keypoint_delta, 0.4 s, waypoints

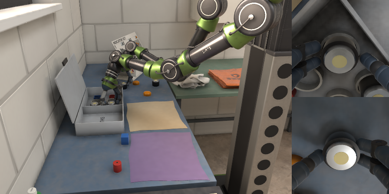R -150 562 1471, 0 100 0, 91 0 41, 40, tips 0 -29 145, 12 28 146, -12 28 146. L -188 557 1168, 0 100 0, -65 0 -76, 52, tips 0 35 146, 12 -34 146, -12 -34 146. Base. Camera 594, 0 41 91, 100 1 0

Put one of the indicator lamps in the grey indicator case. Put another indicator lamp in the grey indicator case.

R500476500514500505487500493t500515496i500487497m500488497 L500462499497501497503501503t500500500i500499500m500500500 B500500500
